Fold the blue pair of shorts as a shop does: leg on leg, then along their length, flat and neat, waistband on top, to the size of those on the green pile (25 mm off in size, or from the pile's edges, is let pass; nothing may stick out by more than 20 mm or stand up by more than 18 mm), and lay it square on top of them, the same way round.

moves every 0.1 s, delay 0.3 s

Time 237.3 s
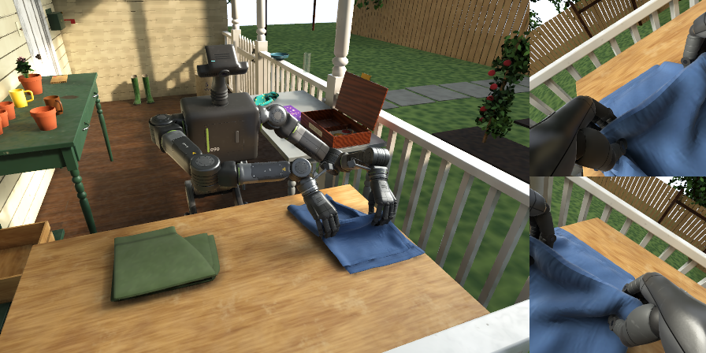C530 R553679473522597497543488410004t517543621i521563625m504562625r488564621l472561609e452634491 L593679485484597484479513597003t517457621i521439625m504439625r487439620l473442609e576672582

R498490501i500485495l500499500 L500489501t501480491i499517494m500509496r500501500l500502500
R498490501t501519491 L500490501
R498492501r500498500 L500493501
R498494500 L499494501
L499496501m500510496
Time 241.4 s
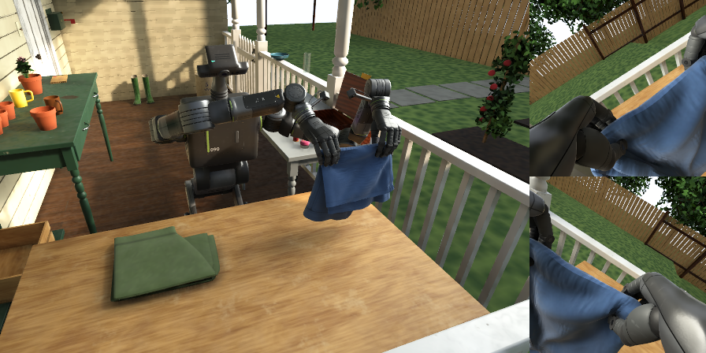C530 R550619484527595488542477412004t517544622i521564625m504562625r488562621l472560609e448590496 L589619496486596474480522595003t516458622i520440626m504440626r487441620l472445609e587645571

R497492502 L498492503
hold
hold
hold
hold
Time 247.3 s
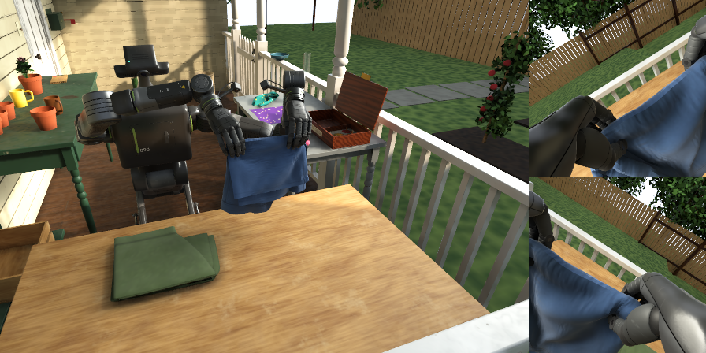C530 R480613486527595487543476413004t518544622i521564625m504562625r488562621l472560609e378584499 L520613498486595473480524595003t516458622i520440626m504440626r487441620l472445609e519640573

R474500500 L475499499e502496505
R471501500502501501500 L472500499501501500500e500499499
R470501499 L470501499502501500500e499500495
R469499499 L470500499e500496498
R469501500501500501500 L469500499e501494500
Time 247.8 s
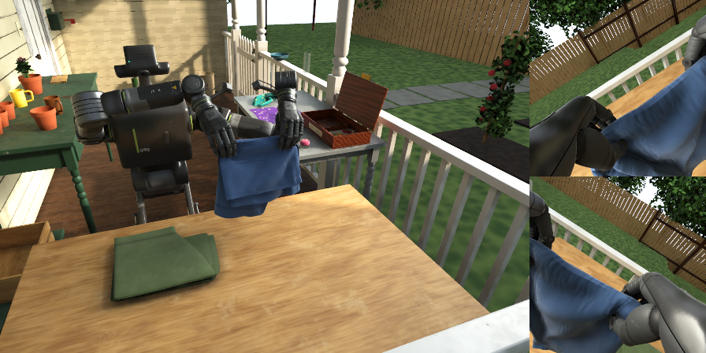C530 R470614485527596489542478412004t518544622i521564625m504562625r488562621l472560609e369583494 L510614498486596474480523595003t516458622i520440626m504440626r487441620l472445609e520639574

R469500500502500501500 L469500499501501501500e500495497
R469501499502501501500 L470500499502501501500e499496492
R469501499 L470501499e499494492
R469501499501501501500 L469501499502500500500e501492496
R470500499502500501500 L470500499e500492493
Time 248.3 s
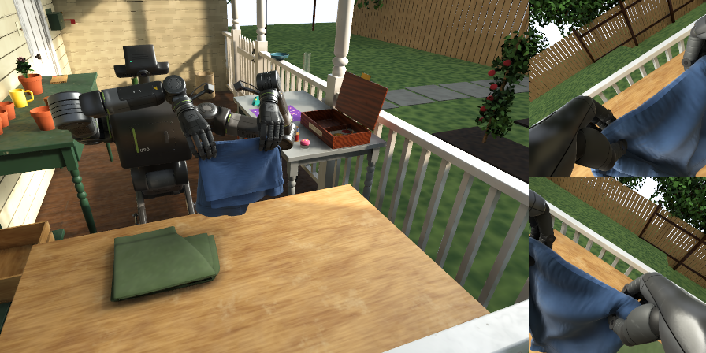C530 R455615485526596491542480411004t518544622i521564625m504562625r488562621l472560609e356582489 L495615497485596477481520596003t516458622i520440626m504440626r487441620l472445609e520636572

R469500500502500501500 L470500499501500500500e499491492
R469501500 L469501499502501500500e499490491
R469500499501501501500 L469500499e498490489
R469501499 L469500499e497490487
R470501499502501501500 L470500499501500501500e497489488
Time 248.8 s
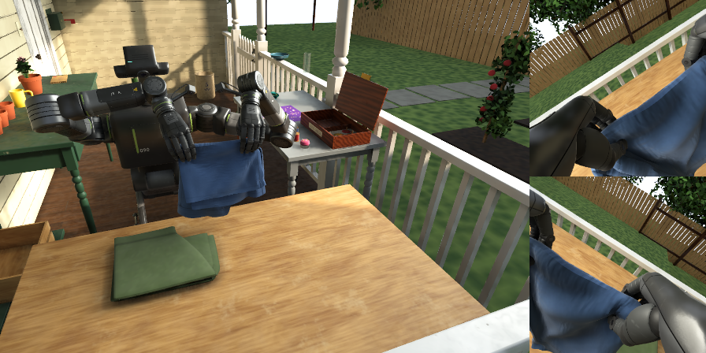C530 R440616485525597493541483411004t518544622i521564625m504562625r488562621l472560609e342583485 L480616497484597480482517597003t516458622i520440626m504440626r487441620l472445609e519632568

R469501499 L470501499502500501500e495489484
R469500499502500501500 L470501499e495488485
R469501500 L469500499501501500500e495487485
R470501500501501501500 L470500499501501500500e494487484
R469501500501501502500 L469501499502501500500e493486483
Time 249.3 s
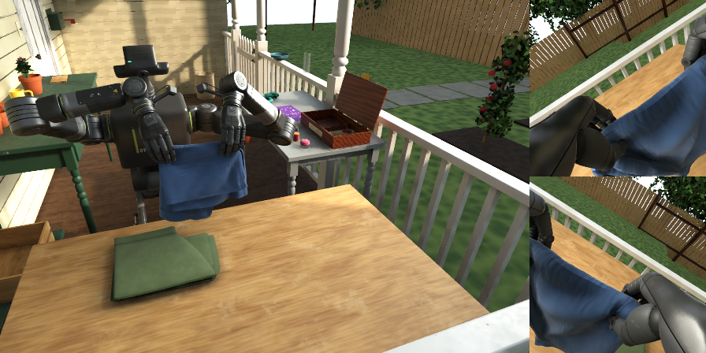C530 R424617485524597495541486410004t518544622i521564625m504562625r488562621l472560609e328585484 L464618496484597483482514597003t516458622i520440626m504440626r487441620l472445609e517626561

R469500499 L470501499e492484484
R469501499502500501500 L470500499501500500500e491485482
R470502499 L470501499502500501500e490485482
R470501499502501501500 L470501498502501501500e489483483
R470500500 L470500499e487484482
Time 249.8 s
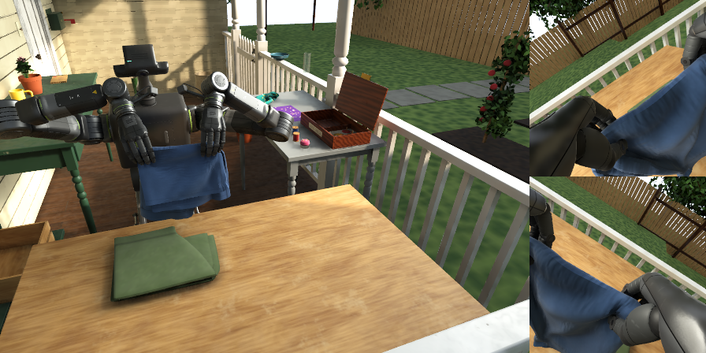C530 R409619485522597497540488409004t518544622i521564625m504562625r488562621l472560609e313588485 L449619496483598485483512598003t516458622i520440626m504440626r487441620l472445609e513619552

R469501500501500501500 L470501499501501500500e487483483
R470500499501500501500 L470500499501500500500e486480484
R472501499502501501500 L472500499502500500500e487484484
R474500500 L475500500
R480500500501500501500 L481500500
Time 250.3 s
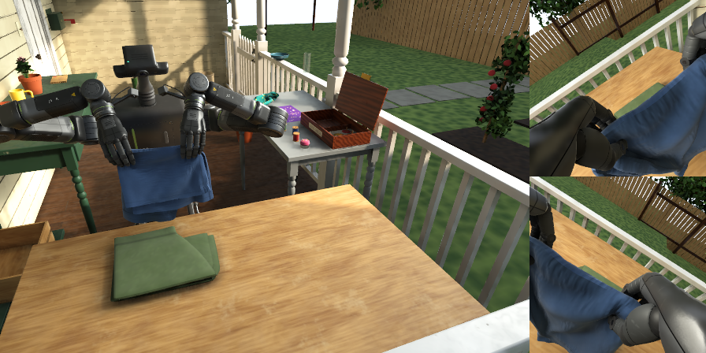C530 R394620484521598500540491409004t517544622i521564625m504562625r488562621l472560609e298593489 L434620495483598488484509598003t516458622i520440626m504440626r487441620l472445609e507610544

R486499501 L486500500
R493499501
hold
L501498502
hold
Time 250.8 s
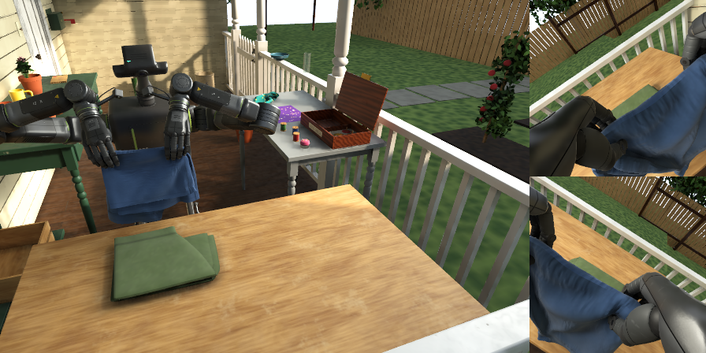C530 R384620484520598501540493408004t517544622i521564625m504562625r488562621l472560609e289597493 L424621495483598490484508598003t516458622i520440626m504440626r487441620l472445609e500606537

hold
hold
hold
hold
hold
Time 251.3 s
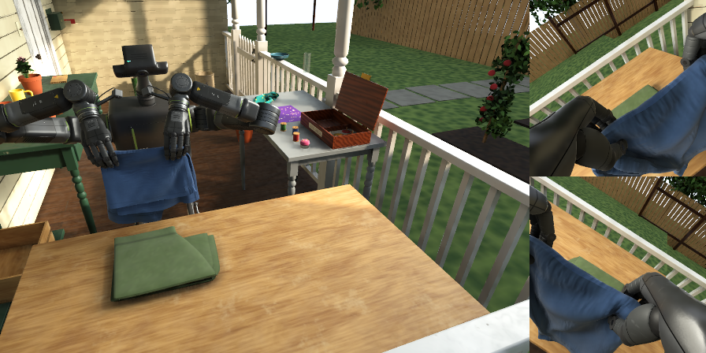C530 R384620484520598501540493408004t517544622i521564625m504562625r488562621l472560609e289597493 L424620495483598490484508598003t516458622i520440626m504440626r487441620l472445609e500606537

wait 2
R499501503501500500500 L500501503501500501500
R499503505502500501500 L499503505502500501500
R498506507503500502500 L498507508503500500500e503496504
R498509509503500502500 L498509510504500500500e503491507
R498511510504500502500 L498511511505500501500e503495506
R498512509504500502500 L498512510505500501500
R498512507504500502500 L498513508504499501500
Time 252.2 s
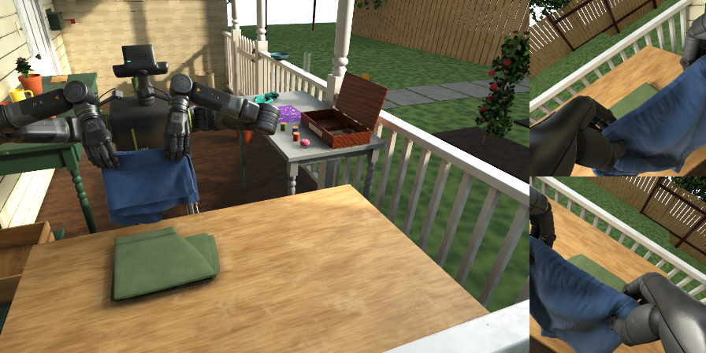C530 R384623486519598504540497408004t517544622i521564625m504562625r488562621l472560609e289598493 L424623497482598493484504599003t516458622i520440626m504440626r487441620l472445609e501605538

R498514506504500502500 L499514506504499501500
R499514504504500502500 L499514504504500501500
R500514503 L500514503503500500500
R500515502502500501500 L500515503502500500500
R499516502502500501500 L500516502502500500500
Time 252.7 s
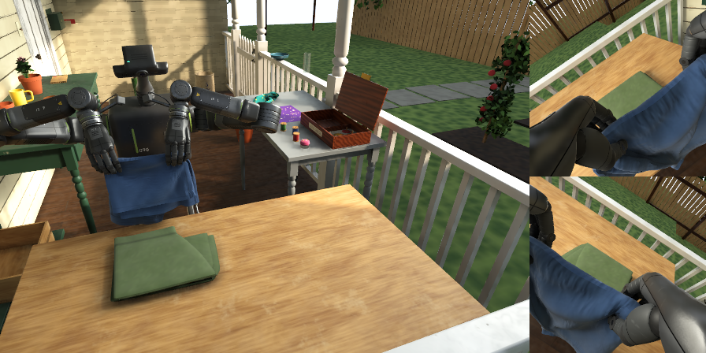C530 R383630490516598512540505408004t517544622i521563625m504562625r488562621l472560609e289600492 L423630501480598501483496598003t516458622i520440626m504440626r487441620l472445609e502608538

R499516502502500501500 L500516502502500501500
R500516501502500501500 L500516502502500501500
R500514501e500505499 L501514501502500500500
R500513500501500501500e500504499 L501513499502500500500
R502511495501500501500e501504498 L502511495502500500500
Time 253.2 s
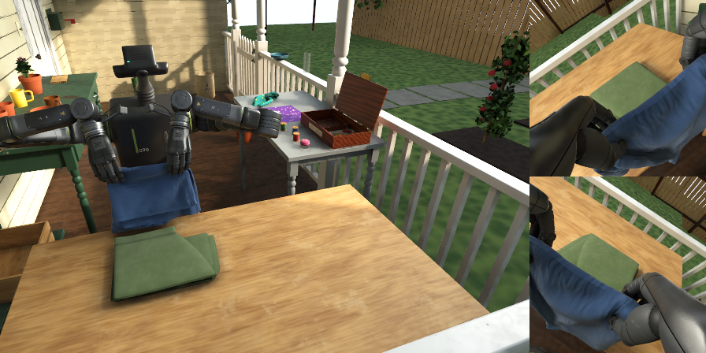C530 R383639490514598516540509409004t517544622i521563625m504562625r488562621l472560609e289604490 L422639502479598505483491598003t516458622i520440626m504440626r487441620l472445609e503613538

R504510490502500501500 L504510490
R505508486 L506508487501500500500
R505505486501500501500 L506505486501500500500
R505502486501500501500 L506502486502500500500
R505501486501500501500 L505501486502500501500
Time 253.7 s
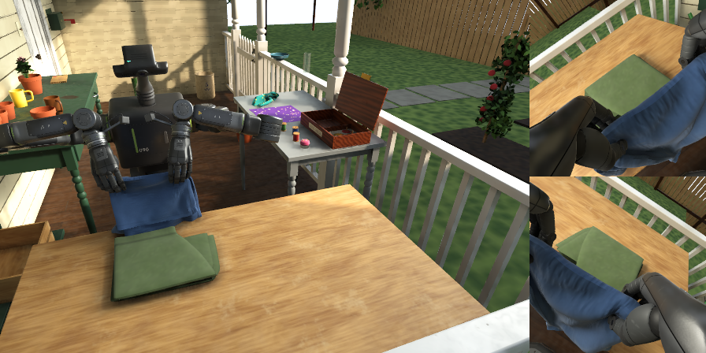C530 R384646487513597519540512409004t517544622i521563625m504562625r488562621l472560609e290607489 L423646499479597508484488598003t516458622i520440626m504440626r487441620l472445609e504617538

R505500485501500500500 L505500486
R505501485502500501500 L506501485501500500500
R506501485 L506501484502500500500r500501500
R506501485501500501500 L506501485
R505501484501500500500 L506501485501500500500
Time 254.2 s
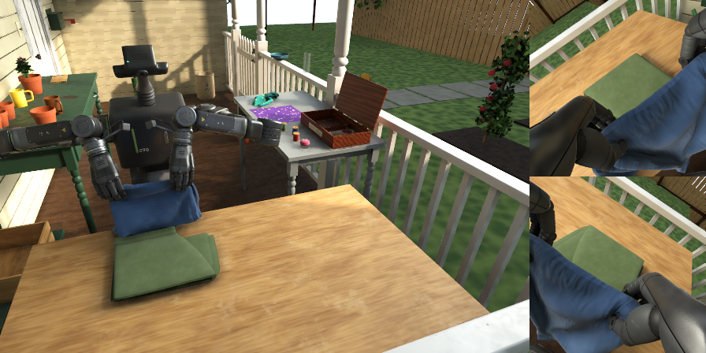C530 R386647479512597521540515409004t518544622i521563625m504562625r488561621l472560609e292608487 L426647491478597511484485598003t516458622i520440626m504441626r487441620l472445609e503620537

R505502485501500501500 L506501486501500500500r500501500
R505502486501500501500e506498497 L505502486
R505502486501501501500 L505502486501499500500
R505502486501501500500 L506503486501500500500r500501500
R505504486501500500500 L506503486501500501500t502478490
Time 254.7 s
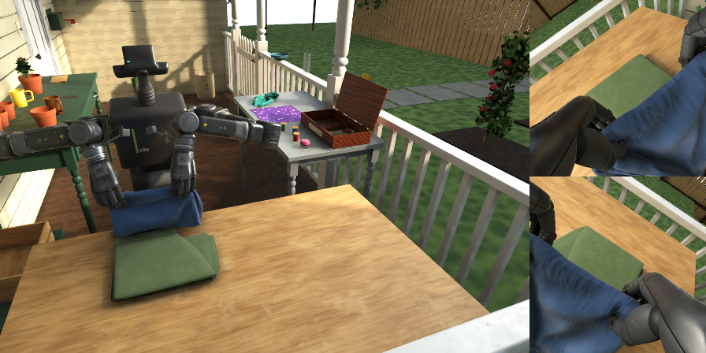C530 R389649471510597524540518410004t518544622i521563625m504562625r488561621l472560609e296609485 L429649483478597515484482597003t516458622i520440626m504441626r487442621l472445609e502621536

R505504486501500501500 L506504486501500501500
R505503486501500501500 L505503486501500500500r500502500
R505503487 L505503487501500500500l500501500
R504503488501500500500 L505503488501500500500
R503503490 L504503491501500500500r501502499
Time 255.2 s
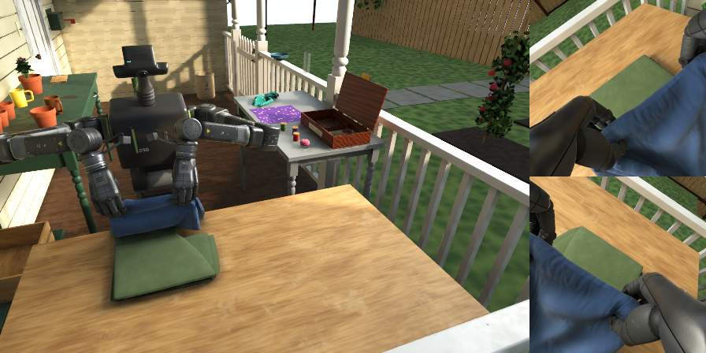C530 R391651463509596526539521410004t518544622i521563625m504562625r488561621l472560609e299610483 L431651475477596517484479596003t516458622i520440626m504441626r487442621l472445609e500623534

R502501493 L502501494
L501500497
Lm501509496
hold
hold
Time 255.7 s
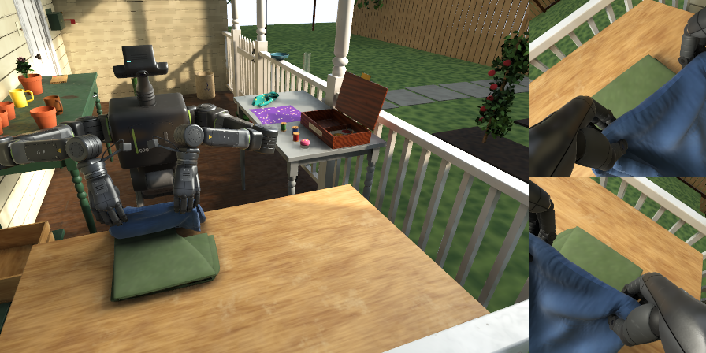C530 R393653458509596528539522411004t518544622i521563625m504562625r488561621l472560609e301611482 L433653469477596519484477596003t516459622i520440626m504441626r488443621l472446609e499624533

hold
R500499501500500501500
L501499502
L502499502
hold
hold
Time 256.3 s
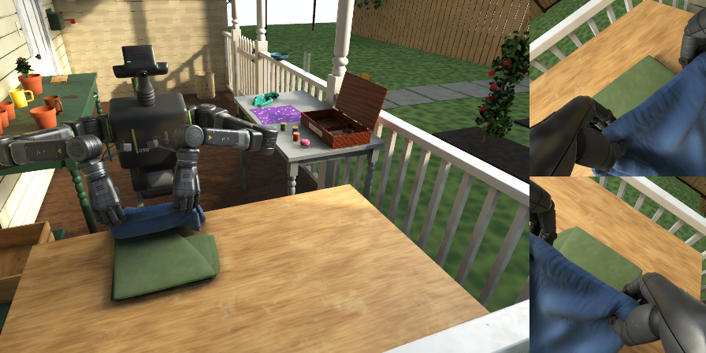C530 R393653458508596528539523411004t518544622i521563625m504562625r488561621l472560609e302611482 L433653469477596518484478596003t516459622i520440626m504441626r488443621l472446609e499624533

hold
R500500499 L501500499
R501501496 L502501497
R502503493 L503503494
R503504491 L504504492
R503506490 L505506490501500500500
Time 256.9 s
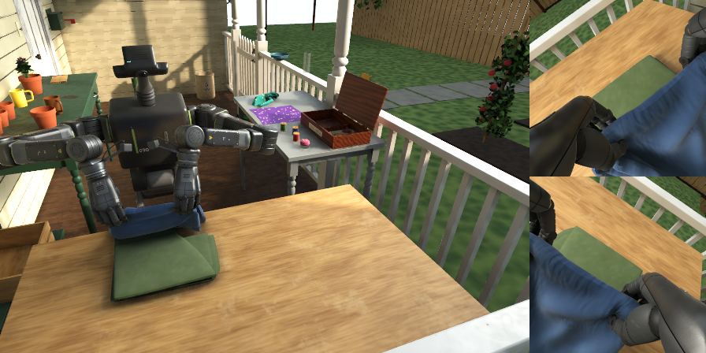C530 R393653457508596528539522411004t518544622i521563625m504562625r488561621l472560609e302612481 L433654468477596518484478596003t517459622i520440626m504441626r488443621l472446609e499624533

R503506489 L505506489
R504506488501500500500 L505506489
R504506488 L505506489
R504507489 L505506489
R503507489 L504506489
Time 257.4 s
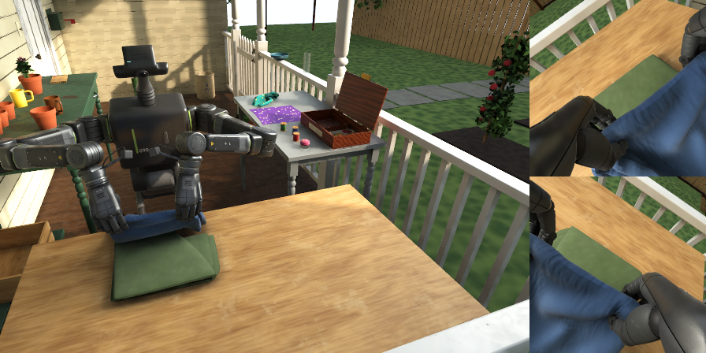C530 R395657451508595529539523411004t518544622i521563625m504562625r488561621l472560609e305614480 L435657463477595520484476596003t517459622i520440626m504441626r488443621l472446609e497626531

R503506488 L504506489
R504506488e509501497 L505506489
R504507489e507499498 L505506489500499500500
R504506489e509503497 L505506489
R503506489500500501500e509505497 L505506489500500500500
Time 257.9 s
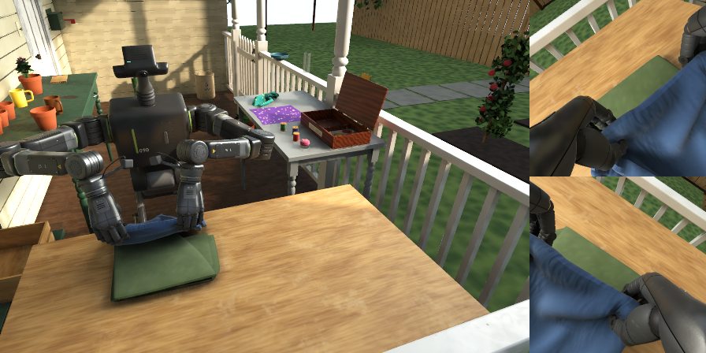C530 R397661445508595529539524411004t518544622i521563625m504562625r488561621l472560609e308615479 L437661457477595520484476596003t517459622i520440626m504441626r488443621l472446609e495628529

R503507489e509505497 L505506489
R504506489e507503498 L505507489
R504507489 L505507490
R503507489 L504507490500500500500
R503507489500500500500 L504507490
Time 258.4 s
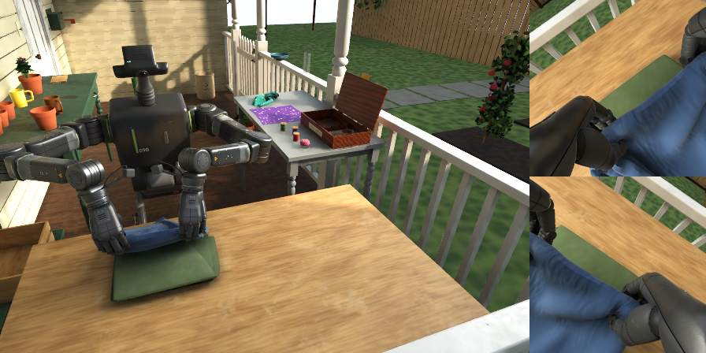C530 R399665439508595530539524411004t518544622i521563625m504562625r488561621l472560609e312617477 L439665450477595520484476596003t517459622i520440626m504441626r488444621l472446609e493629527

R503507489 L504507490
R504507489 L505506490500500500500
R504507490500501500500 L505506490
R504507490 L505507490
R503507489500500500500 L504507490
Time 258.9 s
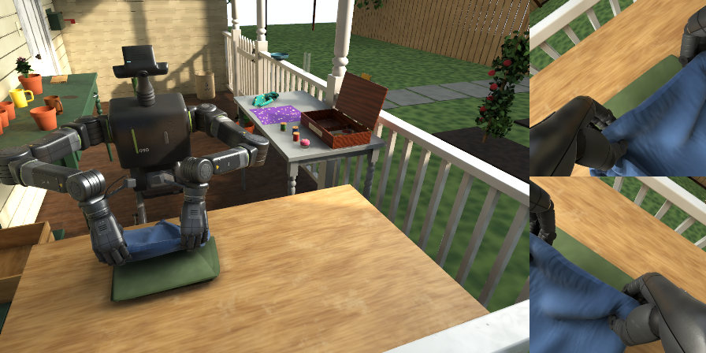C530 R401669433508595530539525411004t518544622i521563625m504562625r488561621l472560609e316619476 L441669445477595521484475596003t517459622i520440626m504441626r488444621l472446609e490631525

R503507489 L504507490501500500500
R503506490500500501500 L504507490
R503506491 L504506491
R502505493 L503505493
R501503495 L502503495
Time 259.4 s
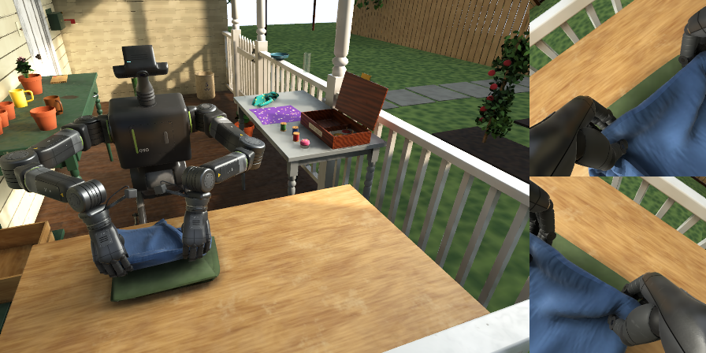C530 R403673427507595531539526412004t518544622i521563625m504562625r488561621l472560609e321622475 L443673439477595522484474595003t517459622i520440626m504441626r488444621l472446609e486632522

hold
R500499500
hold
hold
R501500500 L502500500
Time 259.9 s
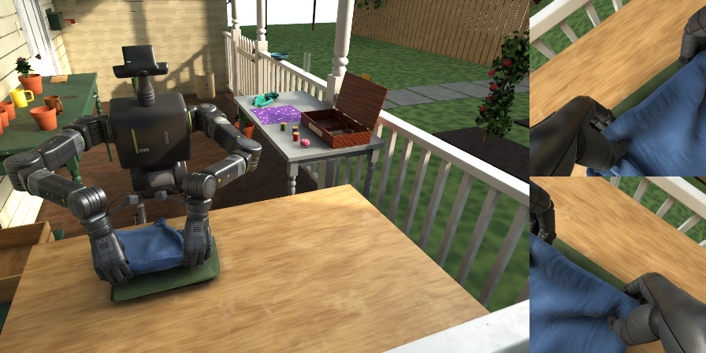C530 R404675425507595531539526412004t518544622i521563625m504562625r488561621l472560609e324623475 L444675436477595522484474595003t517459622i520440626m504441626r488444621l472446609e484633521

R501502499 L502501499
R502503498500500500500 L502502498
R502503497 L503502497
R502503496 L503503497
R502504496 L503504497
R502504497 L503504497
R502504498 L503504497
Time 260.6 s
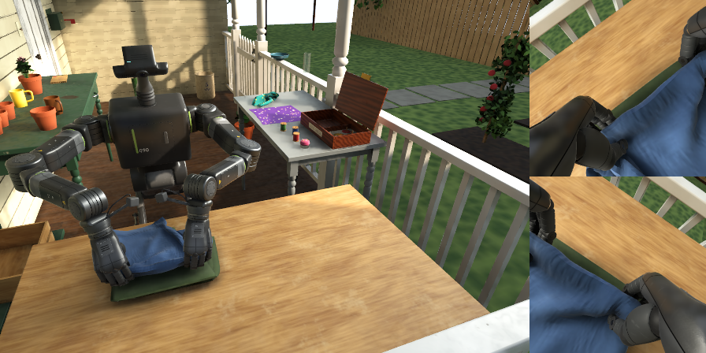C530 R404676424507595531539526412004t518544622i521564625m504562625r488561621l472560609e326624474 L444676435476595522484474595003t517459622i520440626m504441626r488444621l472446609e483633520

R503503497499500499500t499512495i500488496m500495498r500499500l500501500 L502503496499499499500t500485494i500513495m500506497r500499500l500497500
R503502496498500499500t498498500i500494498m500498499r500501501l500504500 L501502495497500499500t499498499i501506498m500502498r499497501l500494500
R503502497496500499500t497487502i500501500m500503500r500504501l500508500 L501502496496500499500t498511501i501496499m500494499r499491501l500489500
R502501499496500498500t497487502i500501500m500502500r500503500l500505500 L501501498496500499500t497507501i501500499m500498499r500497501l500494500
R501499501496500498500t497485502i500505500m500507501r500507500l500506500e493497501 L500499500495500499500t497511501i500494500m500493500r500494500l500492500
